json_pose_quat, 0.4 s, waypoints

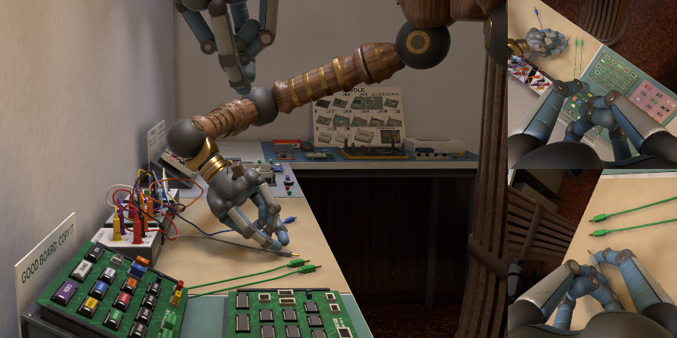R 463 56 31, -64 33 -69, 61 -32 -72, 0, tips 0 21 147, 20 0 179, 0 -24 106, -20 0 179. L 543 365 363, -23 -30 -93, -95 26 15, 0, tips 0 -20 150, 20 0 179, 0 25 107, -20 0 179. Base. Camera 581 1174 383, -6 -98 -18, -100 6 0
{"right": {"position": [0.463, 0.056, 0.031], "rotation": [0.336, -0.785, -0.479, 0.205], "gripper": 0.000, "thumb": [0.000, 0.021, 0.147], "index": [0.020, 0.000, 0.179], "middle": [0.000, -0.024, 0.106], "ring": [-0.020, 0.000, 0.179]}, "left": {"position": [0.543, 0.365, 0.363], "rotation": [0.185, 0.607, -0.772, 0.048], "gripper": 0.000, "thumb": [0.000, -0.020, 0.150], "index": [0.020, 0.000, 0.179], "middle": [0.000, 0.025, 0.107], "ring": [-0.020, 0.000, 0.179]}, "base": [0.000, 0.000, 0.000]}

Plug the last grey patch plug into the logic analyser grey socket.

{"right": {"position": [0.456, 0.060, 0.017], "rotation": [0.345, -0.778, -0.480, 0.215], "thumb": [0.000, 0.026, 0.142], "middle": [0.000, -0.026, 0.113], "ring": [-0.021, 0.000, 0.179]}, "left": {"rotation": [0.182, 0.603, -0.775, 0.049], "thumb": [0.000, -0.026, 0.141], "index": [0.020, 0.000, 0.178], "middle": [0.000, 0.025, 0.114]}}
